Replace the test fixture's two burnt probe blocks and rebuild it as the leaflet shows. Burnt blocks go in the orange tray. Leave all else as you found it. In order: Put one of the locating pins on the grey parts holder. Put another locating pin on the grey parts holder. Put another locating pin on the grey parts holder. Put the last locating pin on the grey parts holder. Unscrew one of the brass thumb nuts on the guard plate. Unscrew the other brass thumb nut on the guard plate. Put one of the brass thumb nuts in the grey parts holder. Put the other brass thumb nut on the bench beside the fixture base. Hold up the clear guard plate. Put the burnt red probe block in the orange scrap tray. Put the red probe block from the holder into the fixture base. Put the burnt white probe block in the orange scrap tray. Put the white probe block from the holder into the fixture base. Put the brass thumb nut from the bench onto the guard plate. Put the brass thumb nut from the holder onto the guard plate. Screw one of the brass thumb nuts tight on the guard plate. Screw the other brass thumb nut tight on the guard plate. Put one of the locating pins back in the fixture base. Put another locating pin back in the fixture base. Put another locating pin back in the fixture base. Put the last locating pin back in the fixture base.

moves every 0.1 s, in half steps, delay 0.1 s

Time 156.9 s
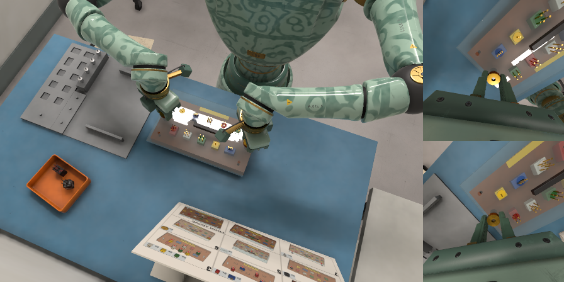C567 R463696349500600501556500417025e413643401 L522696326500600500495500600026e592629326

R500498500501610502500 L495498503501610502500
R501498502501610502500 L495498503501612502500
R501498502501610502500 L495498503500612503500
R501498502500610500500 L496498505500610503500
R501498502500610500500 L496496505500610500500
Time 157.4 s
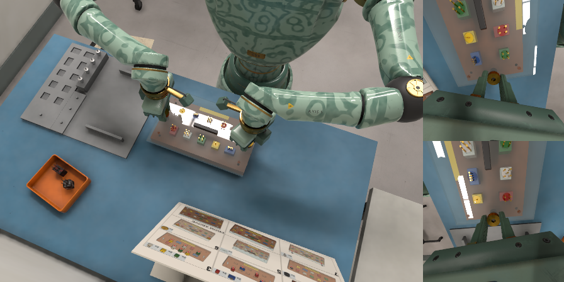C567 R463696349500600500457500410025e412636400 L522696326500600499584500555026e593638326

R501498502502610499500 L496496505500612500500
R501498502500610500500 L496496505501612502500
R501498502501610502500 L496496505501612502500
R501498502500608500500 L496496505501610502500
R501498502500608500500 L496496505500612500500e495538506
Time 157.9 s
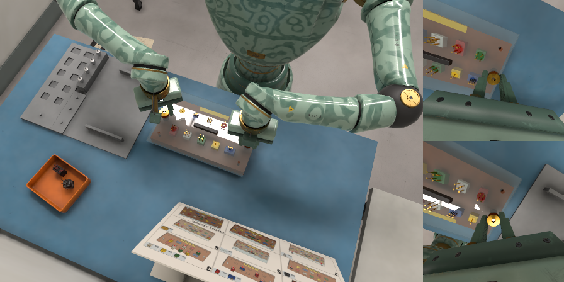C567 R463696349500600501402500482025e413631400 L521696326500600500593500464026e593644327

R501498502500610500500 L496496505498612501500
R501498502500610500500 L496496505501612502500
R501498502501610502500 L496496505501612502500
R501498502501610502500 L496496505498612501500
R501498502500610500500 L496496505500612503500
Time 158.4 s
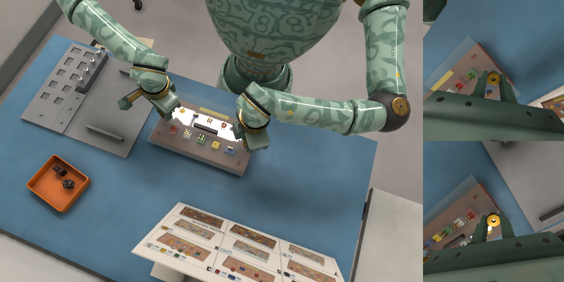C567 R463696349500600501435499576025e413625399 L521696326500600500516500401025e592653329

R501498502500584500500 L496496505501586502500
R501498502501540502500 L496496505500542500500
Le495508503
R503498500500500500500
hold
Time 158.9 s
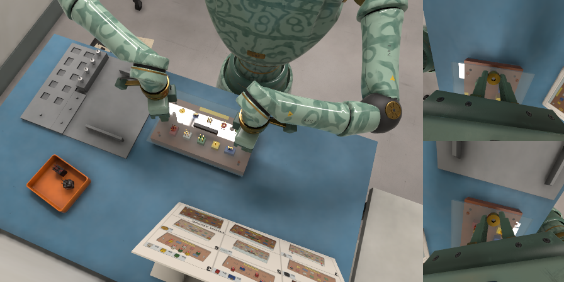C567 R463696349500600501489499599025e414621399 L521696326500600499457500410025e591658330

hold
R503498500500500500515 L498496504501500502515
R503498500500500500509 L496496505501500502509
R501498502500498500500 L498496501
L500498500
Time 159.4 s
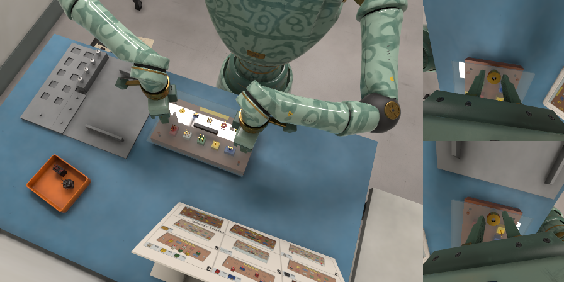C567 R463696349500600501490499599034e414621398 L521696326500600500457500410034e591658330

R498498501500474500500 L501498502500476500500
R501498502500430500500e493520505 L501500502500432500500
R501498502500400500500 L500500500500400500500
R500500500500392500500 L500498500500390500500
R500500500499390498500 L501498502501390502500
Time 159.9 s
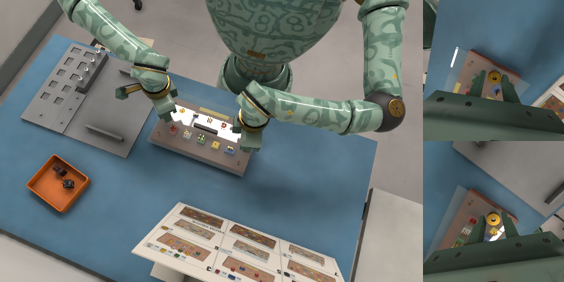C567 R463696349500600501447499585034e414624399 L521696326500600500501500400034e592654329

R498500501499390498500 L501498502501390502500
R500498503500390500500 L501498502500392500500e503474493
R501498502500390500500 L500498500500392500500
R501500502500390500500 L500500500503390500500
R500500500500392500500 L500498500503390500500
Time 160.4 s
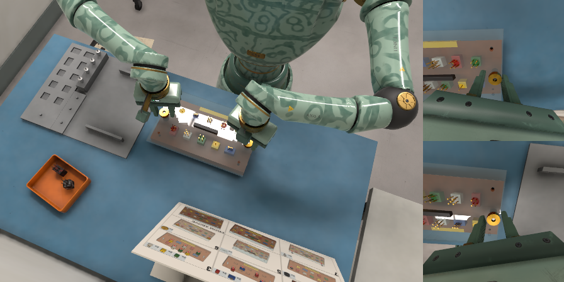C567 R463696349500600501400500496034e413631400 L521696326500600499587500450034e593646327

R500500500500390500500 L501498502500390500500
R501498502500390500500 L501498502500390500500
R501498502499390498500 L501498502500390500500
R500500500499392498500 L503498500502390499500
R498500501500392500500 L500500500503392500500
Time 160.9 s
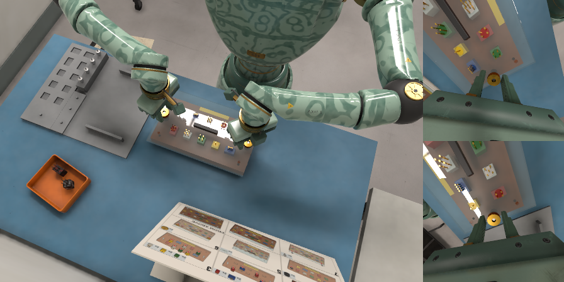C567 R463696349500600501453501412034e412637400 L521696326499600499586501551034e593637326

R501498502500390500500 L500500500501392502500
R501498502499390498500 L501498502500390500500
R501500502499390498500 L501498502500390500500
R500500500500390500500e504530502 L500498500500390500500
R500500500500390500500 L500498500502390499500
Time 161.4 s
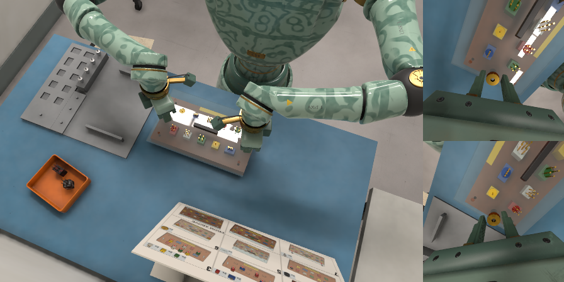C567 R463696349500600501553501415034e413643401 L521696326499600499499501600034e592628326

R501500502499390498500 L501498502503390500500
R501500502499390498500 L501500502501390502500
R501498502497392500500 L501498502500392500500
R500498500497392500500 L501498502500392500500
R500500500500416500500 L500498500500416500500e495482503
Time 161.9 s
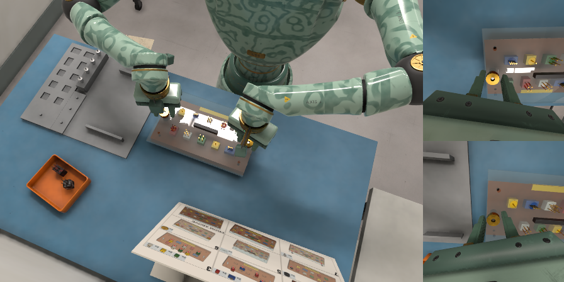C567 R463696349500600500599500513034e414651402 L521696326500600500409500540034e589617328

R500500500500458500500 L500498500500458500500
hold
hold
hold
R501498502500502500465 L501500502500502500465
